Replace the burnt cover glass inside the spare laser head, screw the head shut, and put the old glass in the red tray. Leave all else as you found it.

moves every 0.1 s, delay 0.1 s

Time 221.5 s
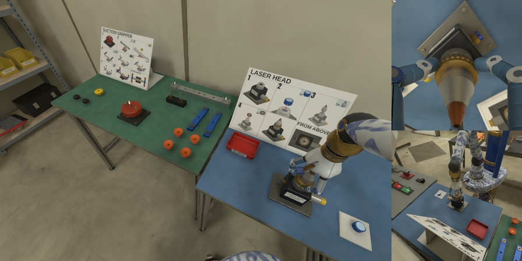C548 R593637315500600500506500600052t500466646i529517646m471517646e570538246

R501499499500444500500
R501499499500443500500
R501499499500443500500
R501499499500444500500
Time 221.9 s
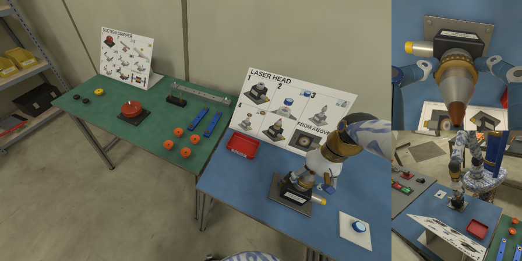C548 R593637315500600500430500571052t500466646i529517646m471517646e573539245

R501499499500444500500
R501498499500443500500e514504494
R501498499501443500500
R501499499501444500500
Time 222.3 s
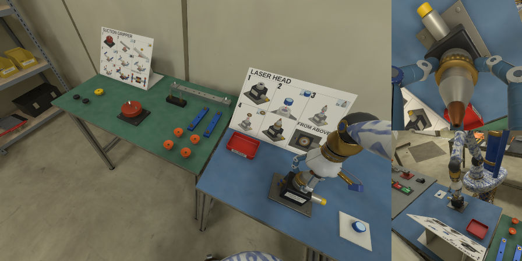C548 R593637315500600500400500495052t500466646i529517646m471517646e578540243

R501499499500444500500i469478482
R501498500500443500500
R501498500500445500500
R500499499501453500500e521510494
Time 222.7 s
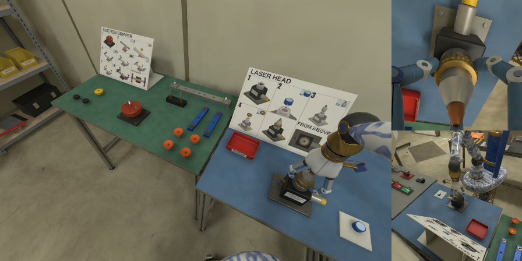C548 R593636315500600499438500422052t500466646i529517646m471517646e584542241

R501499499501464500500e528514492
R501498499500479500500
hold
R500499500
